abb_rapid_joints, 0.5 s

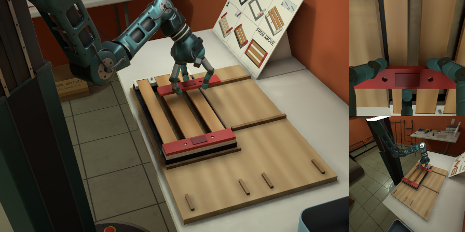R joints -78 10 96 -36 -87 -119, 222 361 897, 0 0 -100, -98 -22 0, 63, tips 0 -45 152, 39 23 152, -25 14 153. Torso joints 786. Base. Camera 700 -623 1590, -39 70 -59, 90 43 -7
MoveAbsJ [-78.3,9.6,96.2,-36.1,-87.3,-118.5], vmax, fine, tool0;
g_MoveTo 63.0;
Set_thumb [0.0,-45.1,152.4];
Set_index [39.2,22.6,152.3];
Set_middle [-25.1,14.5,152.8];
Set_torso [786.4];
Set_base [0.0,0.0,0.0];

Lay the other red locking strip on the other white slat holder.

MoveAbsJ [-94.5,17.5,84.3,-39.4,-93.9,-103.7], vmax, fine, tool0;
g_MoveTo 48.4;
Set_thumb [0.0,-42.3,152.1];
Set_index [33.9,19.8,151.5];
Set_middle [-8.3,4.6,145.2];
Set_base [-0.1,0.0,0.0];
